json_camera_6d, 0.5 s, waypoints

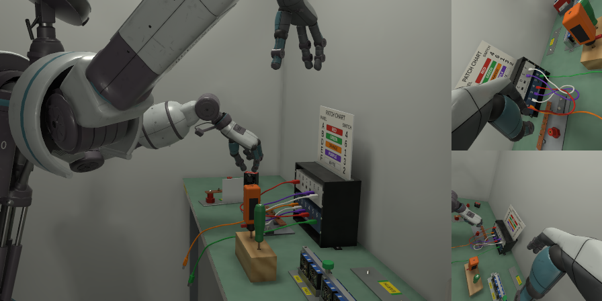R 161 -206 1124, -2 98 19, 69 -13 72, 119, tips 21 -14 152, 30 130 154, 6 130 155. L 79 55 1659, 18 82 54, -92 -5 38, 6, tips 21 -39 153, 24 -77 155, 9 -54 93. Base. Camera 1470, 2 -98 -19
{"right": {"position": [0.161, -0.206, 1.124], "rotation": [-0.727, -0.144, 0.671, 0.686, -0.128, 0.716], "gripper": 0.119, "thumb": [0.021, -0.014, 0.152], "index": [0.030, 0.130, 0.154], "middle": [0.006, 0.130, 0.155]}, "left": {"position": [0.079, 0.055, 1.659], "rotation": [-0.343, 0.566, -0.750, -0.923, -0.053, 0.382], "gripper": 0.006, "thumb": [0.021, -0.039, 0.153], "index": [0.024, -0.077, 0.155], "middle": [0.009, -0.054, 0.093]}, "base": [0.000, 0.000, 0.000]}

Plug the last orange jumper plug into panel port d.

{"right": {"position": [0.162, -0.206, 1.124], "rotation": [-0.727, -0.143, 0.671, 0.686, -0.128, 0.716], "gripper": 0.119, "thumb": [0.021, -0.014, 0.152], "index": [0.030, 0.130, 0.154], "middle": [0.006, 0.130, 0.155]}, "left": {"position": [-0.021, 0.075, 1.634], "rotation": [0.125, 0.385, -0.914, -0.991, 0.008, -0.132], "gripper": 0.006, "thumb": [0.022, -0.039, 0.153], "index": [0.024, -0.077, 0.155], "middle": [0.009, -0.054, 0.092]}, "base": [0.000, 0.000, 0.000]}
